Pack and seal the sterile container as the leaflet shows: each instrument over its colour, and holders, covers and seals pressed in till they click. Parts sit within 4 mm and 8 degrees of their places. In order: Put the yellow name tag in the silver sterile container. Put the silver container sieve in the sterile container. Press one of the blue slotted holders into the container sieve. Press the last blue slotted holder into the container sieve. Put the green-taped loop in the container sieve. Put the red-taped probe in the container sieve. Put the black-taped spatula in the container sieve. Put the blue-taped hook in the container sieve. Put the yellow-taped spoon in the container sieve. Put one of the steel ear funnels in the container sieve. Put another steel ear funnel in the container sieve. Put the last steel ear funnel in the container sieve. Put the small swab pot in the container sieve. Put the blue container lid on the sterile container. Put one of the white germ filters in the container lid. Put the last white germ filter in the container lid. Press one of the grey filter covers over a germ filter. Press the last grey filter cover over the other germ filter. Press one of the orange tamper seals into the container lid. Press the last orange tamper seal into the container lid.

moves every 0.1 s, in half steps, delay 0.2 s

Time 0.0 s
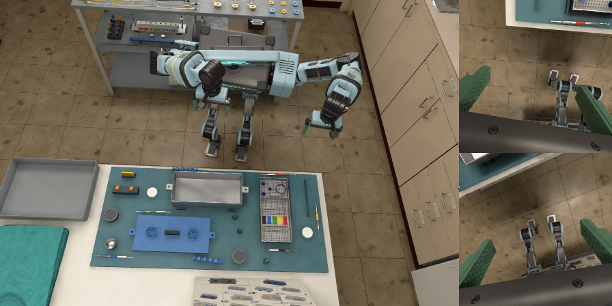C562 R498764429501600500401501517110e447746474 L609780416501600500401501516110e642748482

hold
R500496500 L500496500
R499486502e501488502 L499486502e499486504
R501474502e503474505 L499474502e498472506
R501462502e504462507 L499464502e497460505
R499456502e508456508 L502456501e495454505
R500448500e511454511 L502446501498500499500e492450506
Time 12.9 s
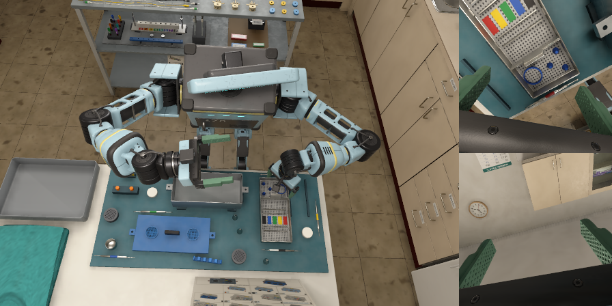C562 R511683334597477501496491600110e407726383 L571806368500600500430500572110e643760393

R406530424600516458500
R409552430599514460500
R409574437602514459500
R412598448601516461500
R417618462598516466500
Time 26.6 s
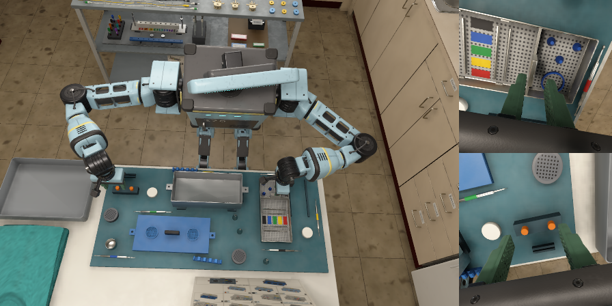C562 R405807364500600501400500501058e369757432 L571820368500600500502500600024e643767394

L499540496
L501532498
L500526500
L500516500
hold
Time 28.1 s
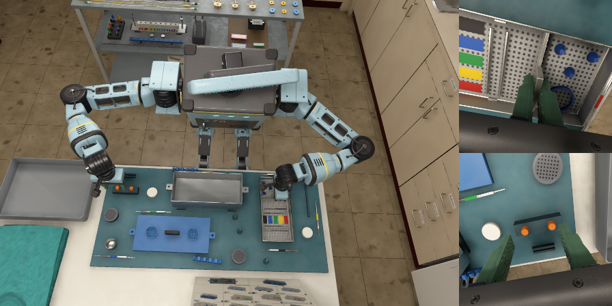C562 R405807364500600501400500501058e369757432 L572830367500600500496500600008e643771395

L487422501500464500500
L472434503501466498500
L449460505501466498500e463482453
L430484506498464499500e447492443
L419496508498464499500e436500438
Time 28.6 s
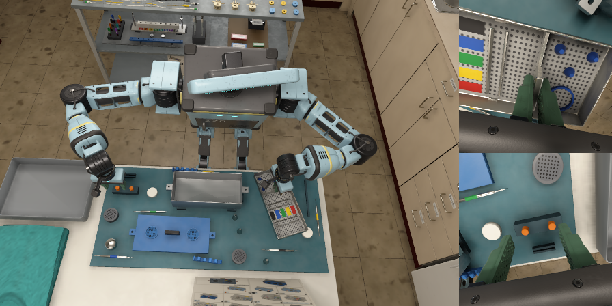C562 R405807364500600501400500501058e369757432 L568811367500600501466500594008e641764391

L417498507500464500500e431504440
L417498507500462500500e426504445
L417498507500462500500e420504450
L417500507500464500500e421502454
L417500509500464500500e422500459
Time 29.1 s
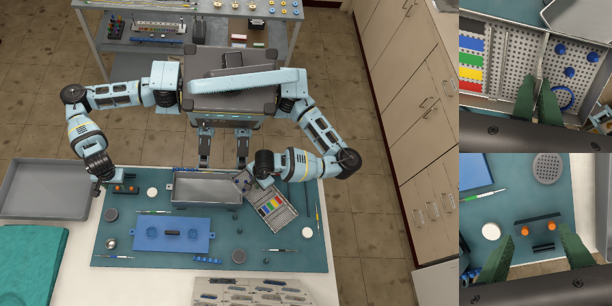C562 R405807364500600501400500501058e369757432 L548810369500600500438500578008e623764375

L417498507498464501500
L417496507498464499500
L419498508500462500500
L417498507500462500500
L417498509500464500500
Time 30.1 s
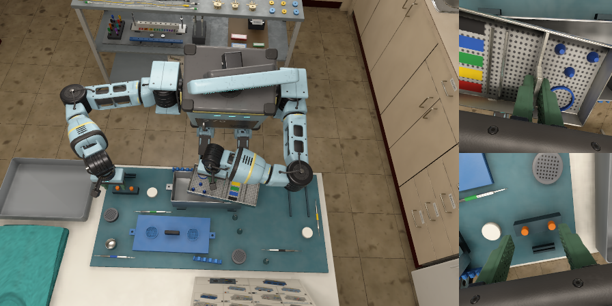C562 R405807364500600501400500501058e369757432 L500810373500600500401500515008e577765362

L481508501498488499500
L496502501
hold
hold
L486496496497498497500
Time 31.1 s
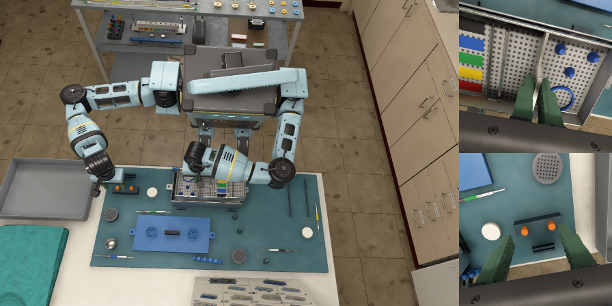C562 R405807364500600501400500501058e369757432 L487811372503600494400503500008e562763363

L488512505
L490506508
L495506505501500502500
L500510500505500503500
L503520497509500504500
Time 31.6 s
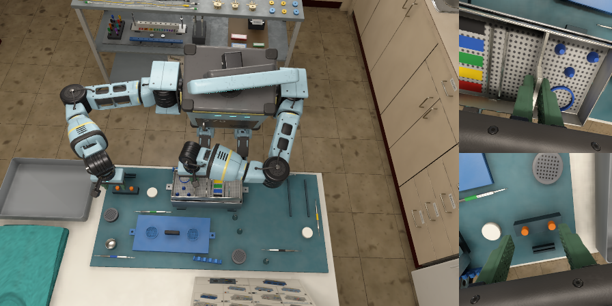C562 R405807364500600501400500501058e369757432 L483814373504600492400504499008e557763364

L503532495511500505500
L503542497
L502548499
L500550500
L501546498
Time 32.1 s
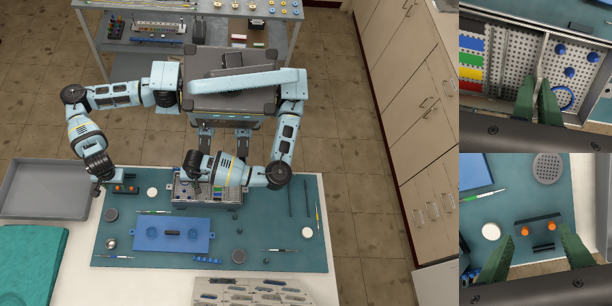C562 R405807364500600501400500501058e369757432 L484823372500600499400500500008e560770364

L500532500
L500520500
hold
L500502500502500501500
hold
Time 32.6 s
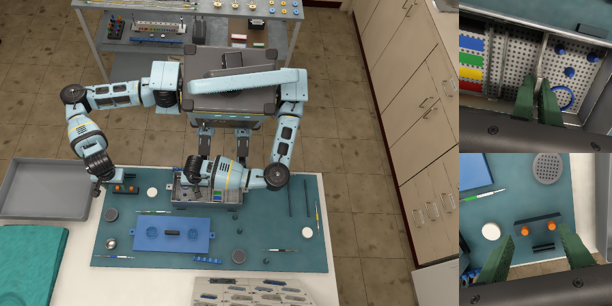C562 R405807364500600501400500501058e369757432 L484832372501600499400501499008e560775365

hold
L500502500501500502513
hold
hold
hold
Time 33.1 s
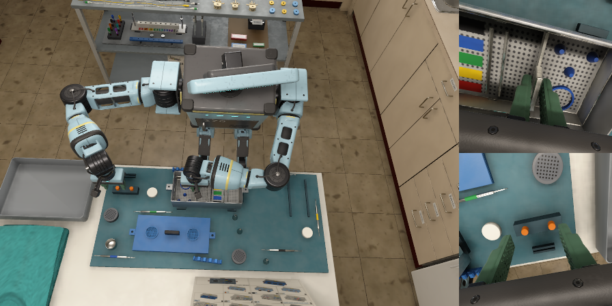C562 R405807364500600501400500501058e369757432 L484832372500600499400500500019e560776365

L500496500e499490498
L500476500
R503500497500498500465 L502454501
R525506484500488500500 L506444500
R548514467500478500500e512496447 L515446500
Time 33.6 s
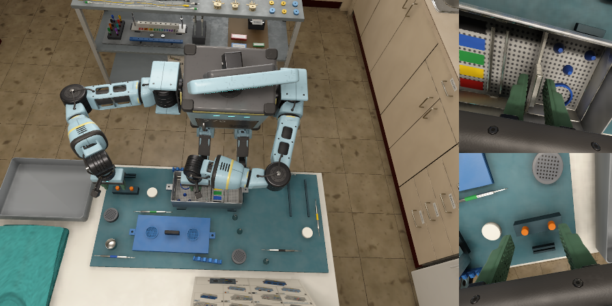C562 R405807364500600501400500501058e369757432 L484830372499600500400499500021e561774365

R567518451500470500500e519498428 L540462496501500498500
R576518446500464500500e529500415 L566478493
R583522445500462500500e533504416 L587488490
R581518445498462499500 L598486489
R581520445500462500500 L604486488
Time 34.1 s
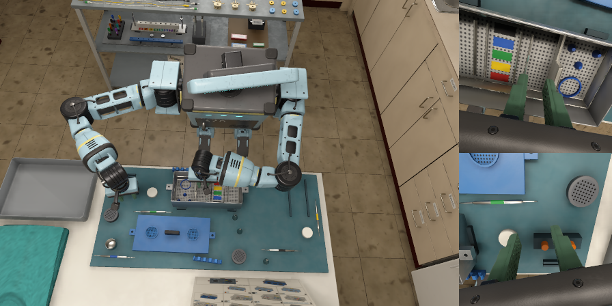C562 R420811353500600501403500475032e374757417 L495818371500600500400500499021e568768363

R581520445500464500500 L606486489
R578522446498464499500 L604488488500502500500
R581520445498462499500e558506428 L604486488
R580520447500464500500e564504430 L604486488e603484531
R581520445500462500500e569508435 L606486489
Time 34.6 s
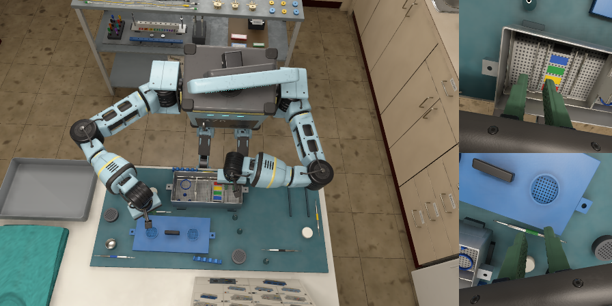C562 R440816339500600501416500446023e387760394 L520815368499600499400499500021e597767364

R579520444498462499500e574510439 L604486488
R579520444498464499500e576510446 L603488488
R578522446500464500500e582512449 L603488488501502498500
R581520445498462499500e587512453 L604486488
R579520444498462499500e589512459 L604486488
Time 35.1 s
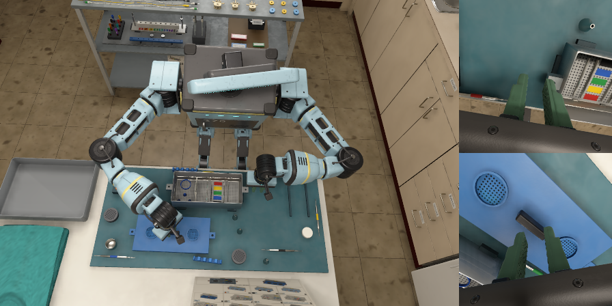C562 R461822324500600501439500421023e406762377 L549811365499600499400499500021e625764376

R579520444498462499500e597510463 L601484487
R578522446500464500500 L586488489
R578522446500464500500 L567492491
R569518452498468499500 L536496495
R553514462498476499500
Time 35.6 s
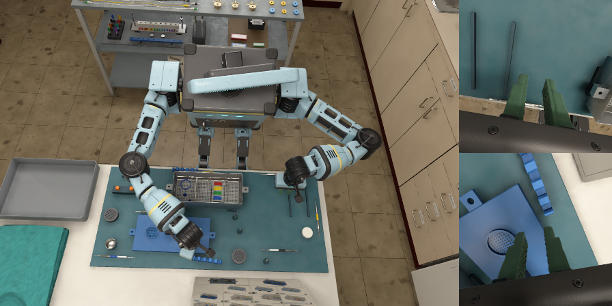C562 R483827309500600501471501404023e432765366 L576807362500600499400500501021e645760396

R528508479498486499500 L500500500
R508502492
hold
hold
R521502497
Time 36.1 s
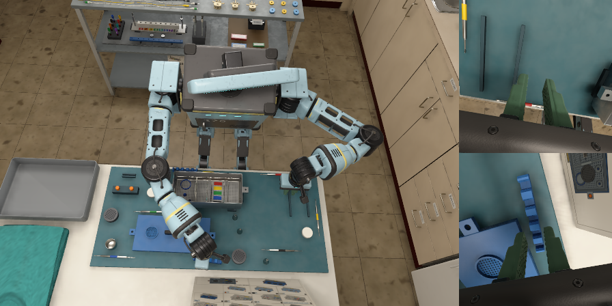C562 R494830301500600500489500401023e451767364 L581807361500600500400500501021e647760399

R540506496500502500500
R535522499
R516536500
R504542499
R501538498500502500500
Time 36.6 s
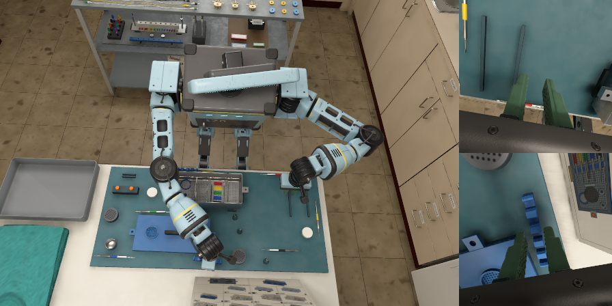C562 R500832300500600500489501401023e458768364 L581807361500600500400500501021e647760399

R500522500
hold
hold
R498500499500500500477
hold
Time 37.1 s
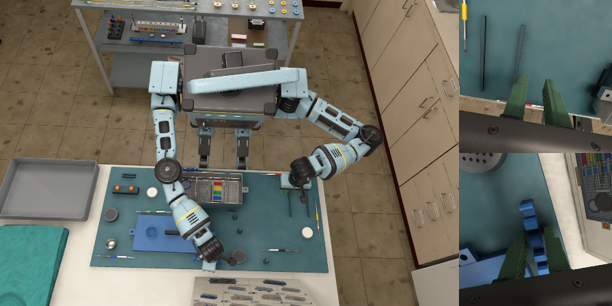C562 R501840300500600501488501401023e462772365 L581807361500600500400500501021e647760399

hold
hold
R502496501
R501478502500506500500
R500458506500512500500
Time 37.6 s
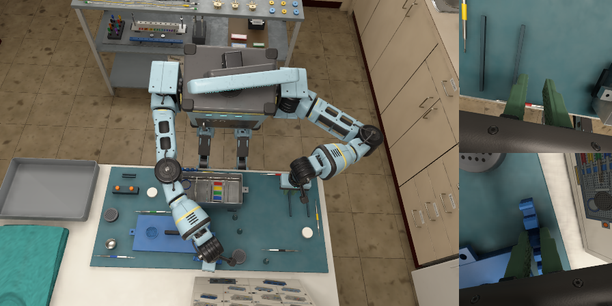C562 R501840300500600501488501401013e462772365 L581807361500600500400500501021e647760399

R505452522500522500500e459470491
R508456539500532500500
R510466554500534500500
R511474559500534500500
R513476561502536501500
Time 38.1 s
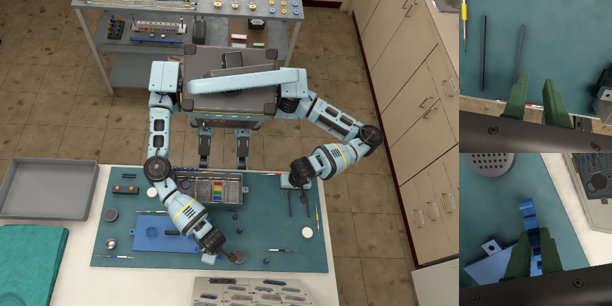C562 R502829306500600500469500405013e453767363 L581807361500600500400500501021e647760399

R513476561502536499500
R513478559501534498500e468486502
R513478559500536500500
R513476561502536501500
R513476561502534501500
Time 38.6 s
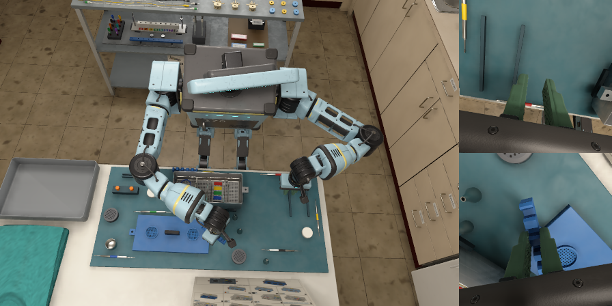C562 R506823323500600499440500420013e442764364 L581807361500600500400500501021e647760399

R515478562502534501500
R513482561502536499500
R512486563501536498500e489490501
R512490563500534500500
R514494564502536501500
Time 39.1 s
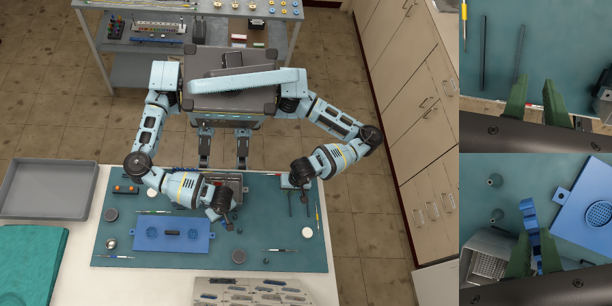C562 R509818339500600500417500444013e437762364 L581807361500600500400500501021e647760399

R514500564502536501500
R514500564500536500500
R514500564500534500500
R514500564502534499500e509498498
R515500562502534499500
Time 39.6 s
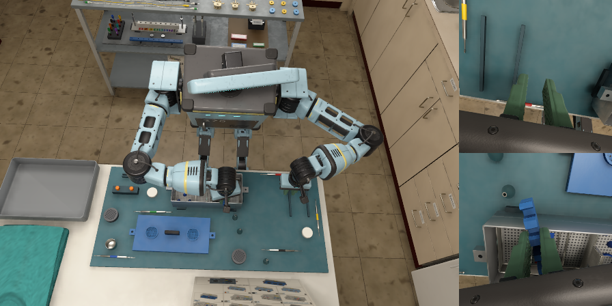C562 R513817357500600500403499475013e437761364 L581807361500600500400500501021e647760399

R510508550500530500500
R506516533500524500500
R504512516
R501504504
R500500500500500500500
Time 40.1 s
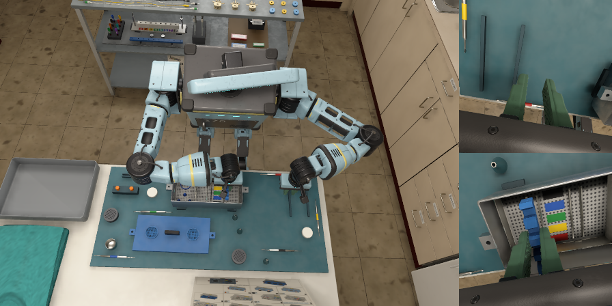C562 R516819369500600500400500501013e439763364 L581807361500600500400500501021e647760399

hold
R500502500
R500518500504500501500
R498536501506500500500
R498548501508500500500
R499552504508500500500
R501548504508500500500
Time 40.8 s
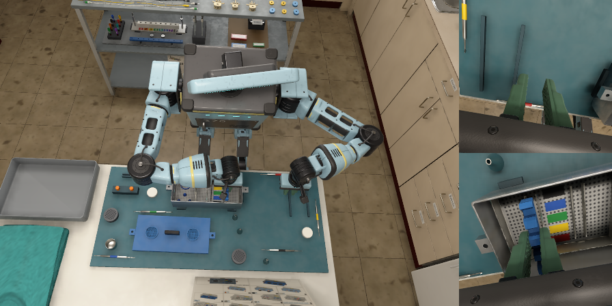C562 R516823370500600503400500501013e439766364 L581807361500600500400500501021e647760399

R501540502506500500500
R501534502
R499526502
R499514498
R500504492
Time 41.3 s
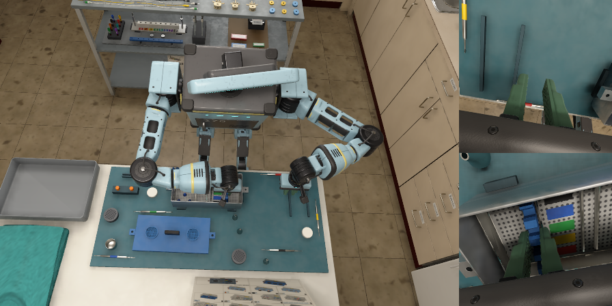C562 R516834370500600509400499501013e440774365 L581807361500600500400500501021e647760399

R500502494492500500500
R500506500485500500500e501490498
R499508504488500499500
R500508506494500500500
R501516504
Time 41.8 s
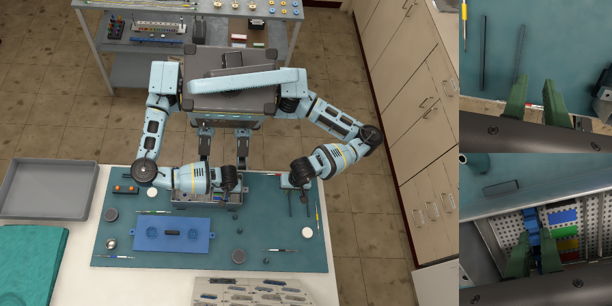C562 R516837370500600503400500501013e440774365 L581807362500600500400500501021e647760399

R499522504500500500500
R499524502
R499522502
hold
hold
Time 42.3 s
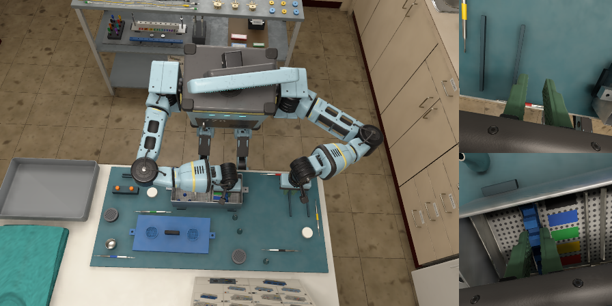C562 R516838370500600500400500501013e440774366 L581807362500600500400500501021e647760399

R499518502
R499514502
R499510502
R499508502500500500510
R499508502500500500509
R499506502
hold
R500496500
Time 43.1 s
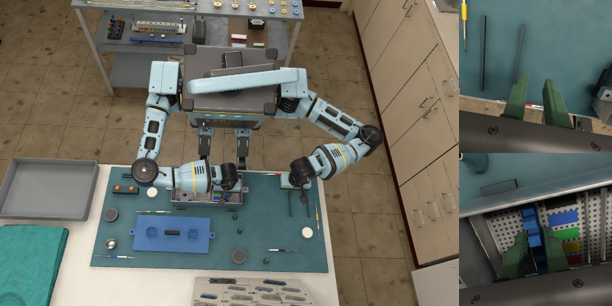C562 R516839370500600500400500501022e440775366 L581807361500600500400500501021e647760399

R500476500
R500454500
R500442500
R500440500
R498446499500494500500e499464496
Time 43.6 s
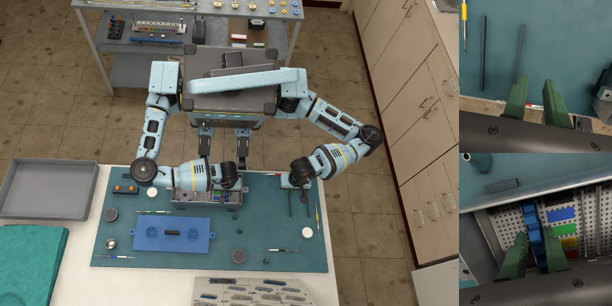C562 R516834370500600500400500501022e440772365 L581807361500600500400500501021e647760399

R494458500499486502500
R483472502500476500500
R474484504500468500500
R468494504500466500500
R466498503500464500500
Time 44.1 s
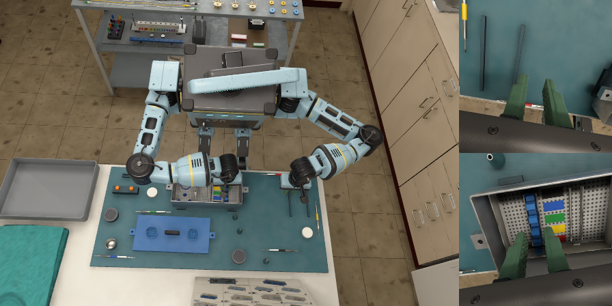C562 R514821370500600500400500491022e438764364 L581807361500600500400500501021e647760399

R464500503500464500500
R464500503500466500500
R465502505499466502500
R465502505499464502500
R466500503500464500500
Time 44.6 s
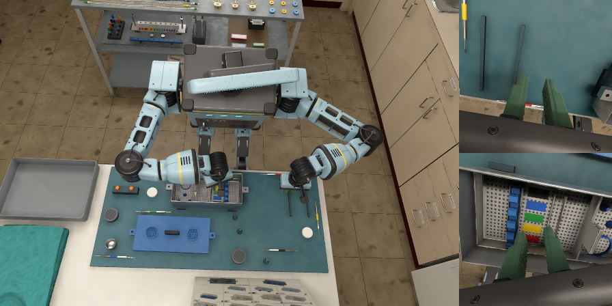C562 R506820371500600500407500462022e428763367 L581807361500600500400500501021e647760399

R466500503502464501500
R466500503502464501500
R466500503500466500500e465490514
R466500503500466500500
R465500505499466502500
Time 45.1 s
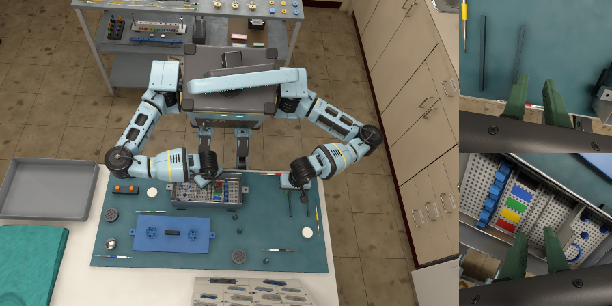C562 R496820373500600501428500431022e419763370 L581807361500600500400500501021e647760399

R465500505499466502500
R464502503500464500500
R466502503500464500500
R465502505500464500500
R465502505500466500500
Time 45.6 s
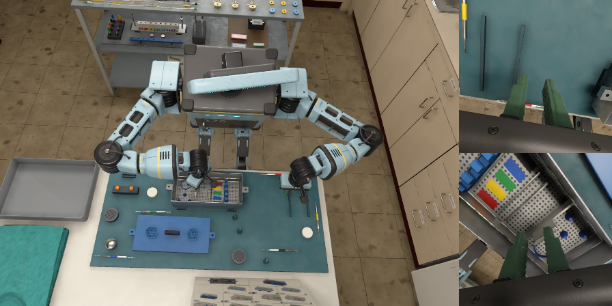C562 R486820374500600500454500411022e410761374 L581807361500600500400500501021e647760399

R466502503500466500500
R466502503500466500500
R470502503499468502500
R481502501499480502500
R494500500500494500500
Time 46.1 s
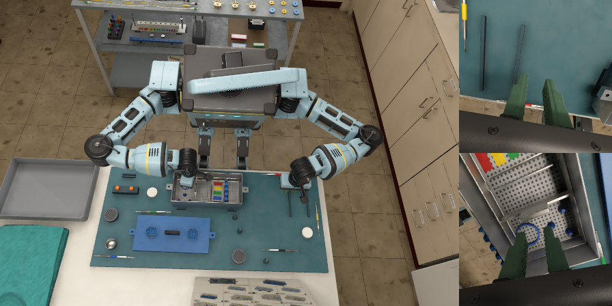C562 R478821375500600500482501402022e400761381 L581807361500600500400500501021e647760399

hold
hold
B499500500
B491496500
B477490500
B464485500
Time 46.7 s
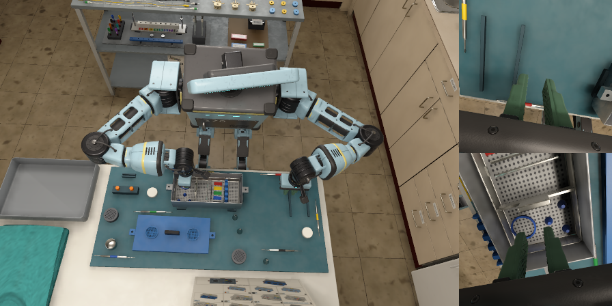C562 R475821375500600501494500400022e398761382 L581807362500600500400500501021e647760399

B456482500
B455481500
B463484500
B477490500
B492496500
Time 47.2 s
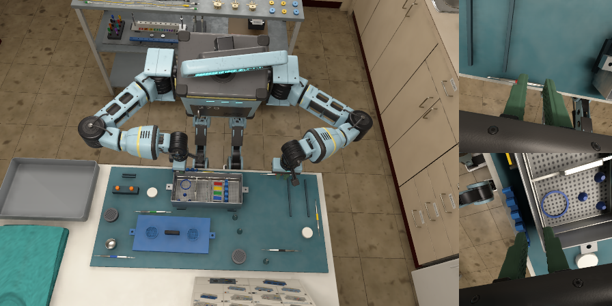C562 R468821392500600500494500400022e391761401 L574807378500600500400500501021e640760418

hold
hold
hold
hold
hold
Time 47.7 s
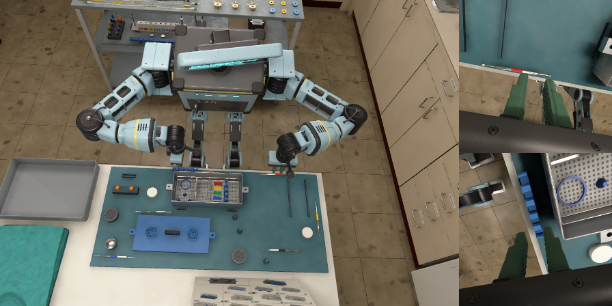C562 R465821399500600501494501400022e388761407 L571807386500600500400500501021e637760424

hold
R517504498
R531510500
R524528502500498500500
R510546501
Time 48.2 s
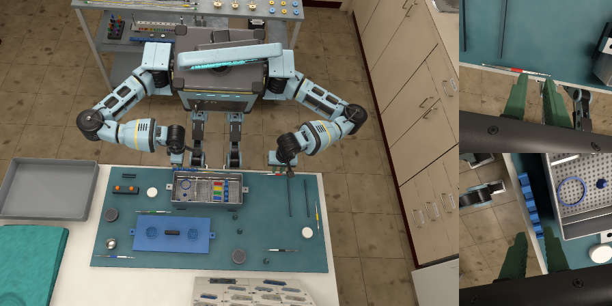C562 R466821400500600500494500400022e389761406 L571807386500600500400500501021e637760424

R502562501500498500500
R500570500498498499500
R500558500
R500538500
R500518500
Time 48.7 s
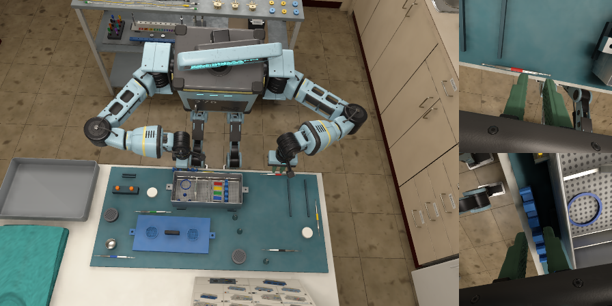C562 R469835400500600500496500400022e393769404 L571807386500600500400500501021e637760424

R500506500
hold
R500500500500500500478
hold
hold
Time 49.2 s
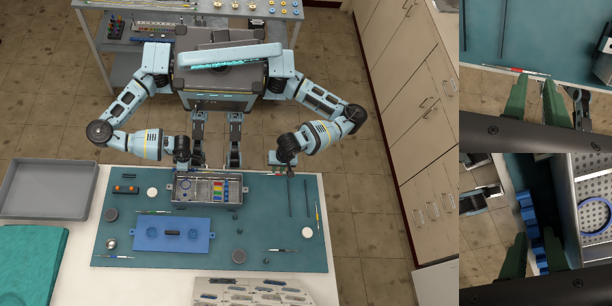C562 R469840400500600500496500400022e393772405 L571807386500600500400500501021e637760424

hold
R500496500
R500476500e497480497
R500456500
R500450500502510501500
R500454500502520501500
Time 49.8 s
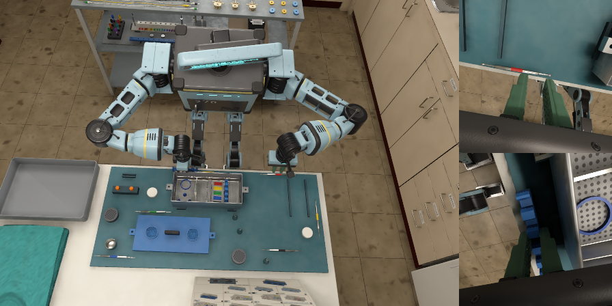C562 R469838400500600500496500400013e393771404 L571807386500600500400500501021e637760424

R498458499500528500500
R498458499500534500500
R501458498500536500500
R505458497500534500500
R511464490500534500500
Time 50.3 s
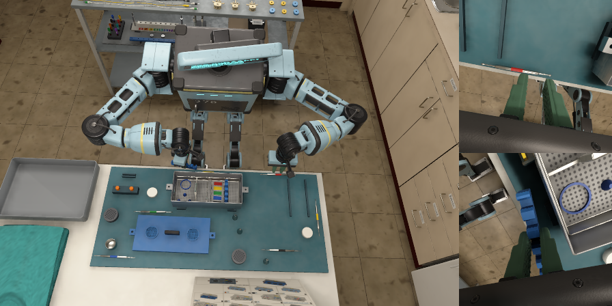C562 R469825400500600500476500403013e392765404 L571807386500600500400500501021e637760424

R519472482500536500500e516480486
R525484476502536501500
R530492471500534500500
R533498469501534498500
R530500471501534498500
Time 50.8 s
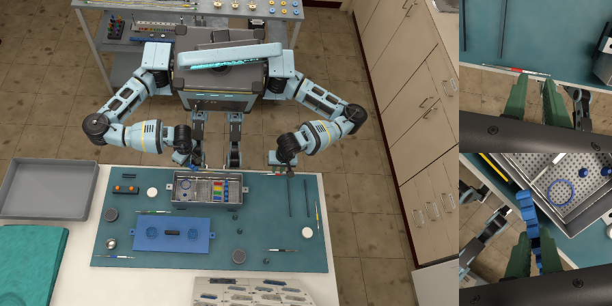C562 R473817396500600500445500416013e396760401 L571807386500600500400500501021e637760424

R530500471500536500500
R530500471500536500500
R531500469500536500500
R531500469498534499500
R532500471498534499500e533494486
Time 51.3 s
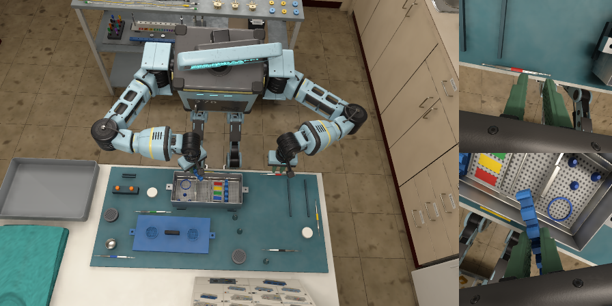C562 R481816388500600501421500439013e405761396 L571807386500600500400500501021e637760424

R532500471500536500500
R530500471500536500500
R530500471500534500500
R530500471500534500500
R530500471501534498500
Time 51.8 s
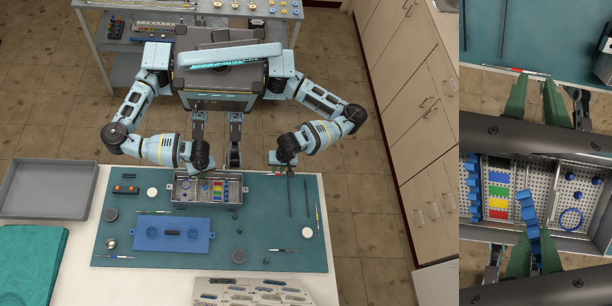C562 R490816380500600500405500468013e414761392 L571807386500600500400500501021e637760424

R525508476499534498500
R519516482498530499500
R511514490500518500500
hold
hold
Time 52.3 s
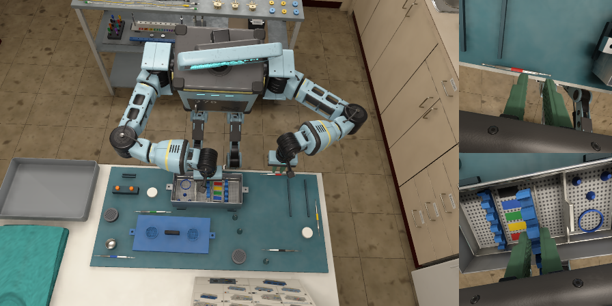C562 R497818373500600500400500499013e421763390 L571807386500600500400500501021e637760424

hold
R501516498502500501500
R499536498506500502500
R499550502508500500500e504522501
R499552504509502498500
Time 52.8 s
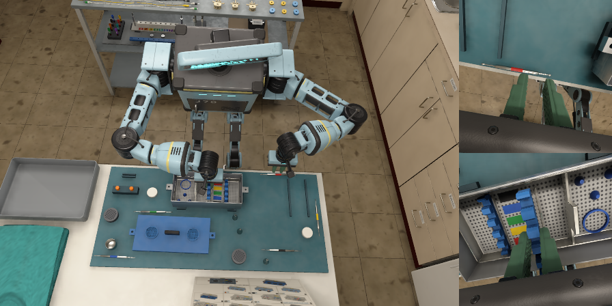C562 R497821373500600502400500502013e422764390 L571807386500600500400500501021e637760424

R501546504508502500500
R499540502506500500500
R501532502
R500524500
R499512496
